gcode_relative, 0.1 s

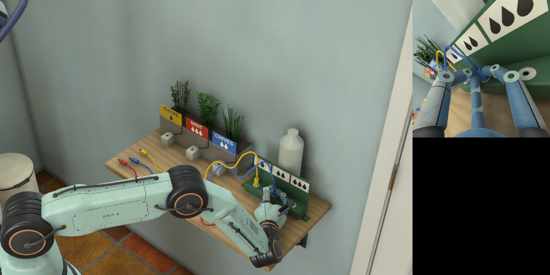R 703 16 47, 64 77 -4, 28 -27 -92, 13, tips 0 -18 147, 14 2 145, -6 -11 140. Base. Camera -115 -1028 1290, 38 69 -62, 87 -49 0

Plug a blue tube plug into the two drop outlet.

G91 G1 X-0.1 Y0.0 Z3.7 A0.0 B0.0 C0.0 S48.2
